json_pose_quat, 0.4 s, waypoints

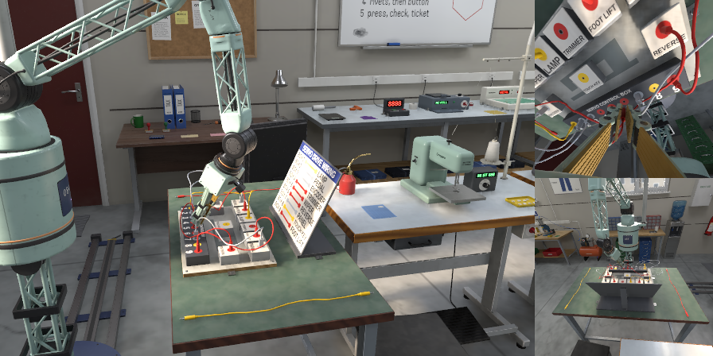R 559 -40 911, -39 33 -86, -64 -76 0, 10. Base. Camera 489 -1459 1556, 20 92 -34, 98 -21 0
{"arm": {"position": [0.559, -0.040, 0.911], "rotation": [0.089, -0.906, 0.331, 0.247], "gripper": 0.010}, "base": [0.000, 0.000, 0.000]}

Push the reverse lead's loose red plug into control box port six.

{"arm": {"position": [0.558, -0.040, 0.900], "rotation": [0.088, -0.908, 0.334, 0.239], "gripper": 0.000}}
